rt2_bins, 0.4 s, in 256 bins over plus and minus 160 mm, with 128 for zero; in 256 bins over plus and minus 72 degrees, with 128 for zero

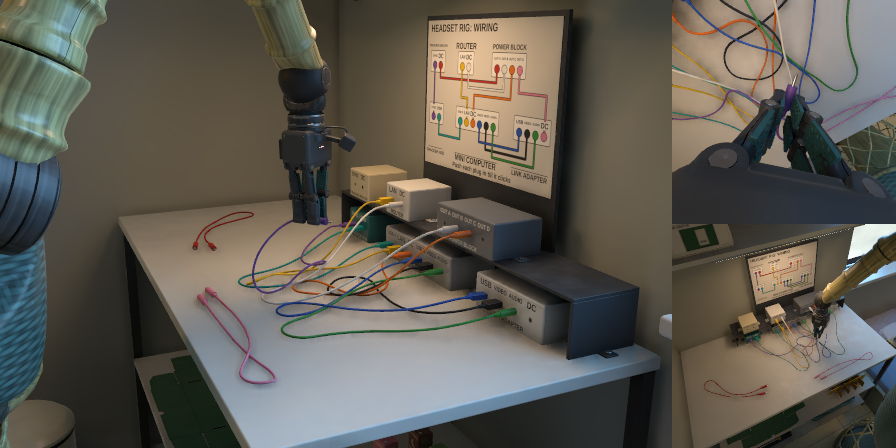R 630 -129 162, 1 -2 -100, -97 -26 -1, 10. Camera -192 -1020 464, 68 68 -26, 71 -71 -1

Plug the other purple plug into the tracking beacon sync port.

0 167 195 135 128 128 144 255
